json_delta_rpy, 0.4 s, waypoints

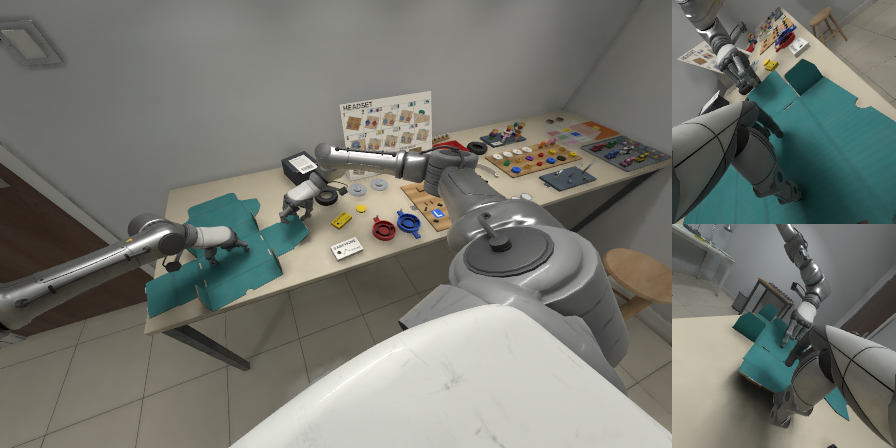R 615 -211 46, 1 35 -94, 1 94 35, 28, tips 15 20 122, 17 81 124, 7 47 81, -11 43 71. L 621 13 18, 8 -1 -100, 1 100 -1, 55, tips 11 -1 134, 16 -98 136, 6 -47 80, -11 -43 71. Base. Camera 117 -46 627, 54 -36 -76, -56 -83 0

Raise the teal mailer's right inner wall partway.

{"right": {"position": {"x": 0.0, "y": 15.6, "z": 21.3}, "rotation": {"roll": 9.3, "pitch": -0.1, "yaw": 0.1}, "grip": 0.14, "thumb": {"thumb_x": 2.2, "thumb_y": 13.4, "thumb_z": -2.2}, "index": {"index_x": -0.2, "index_y": -0.2, "index_z": -0.1}, "middle": {"middle_x": -0.3, "middle_y": 0.0, "middle_z": -0.5}, "ring": {"ring_x": 0.0, "ring_y": 0.3, "ring_z": 0.3}}, "left": {"position": {"x": -1.6, "y": 0.1, "z": -10.6}, "rotation": {"roll": 0.6, "pitch": 0.4, "yaw": 0.0}, "grip": 0.00, "thumb": {"thumb_x": 3.7, "thumb_y": -44.4, "thumb_z": -6.1}, "index": {"index_x": 3.4, "index_y": 39.8, "index_z": -5.4}, "middle": {"middle_x": 0.0, "middle_y": 0.0, "middle_z": -3.0}, "ring": {"ring_x": 0.0, "ring_y": 0.0, "ring_z": -3.0}}}
